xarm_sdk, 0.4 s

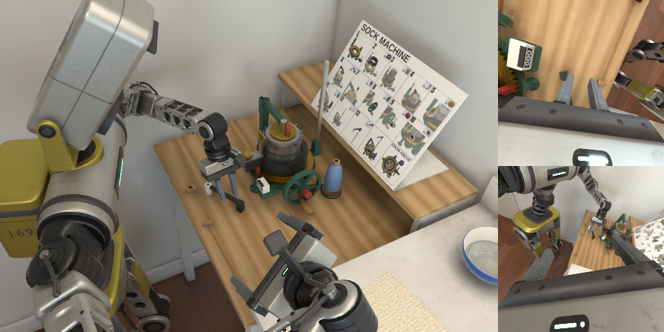R 356 -239 468, -34 81 -48, 66 57 49, 110. L 326 228 100, 15 -25 -96, -90 -44 -2, 28. Base. Camera 292 -661 1061, 7 72 -69, 99 -10 0
right.set_servo_cartesian([355.9, -238.8, 468.2, 134.6, -46.7, 167.1])
right.set_gripper_position(850)
left.set_servo_cartesian([325.9, 227.6, 99.9, -178.5, -16.7, -64.5])
left.set_gripper_position(217)
base.move(0.0, 0.0, 0.0)

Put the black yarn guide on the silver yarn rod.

left.set_servo_cartesian([330.2, 226.7, 83.7, -175.9, -10.7, -54.6])
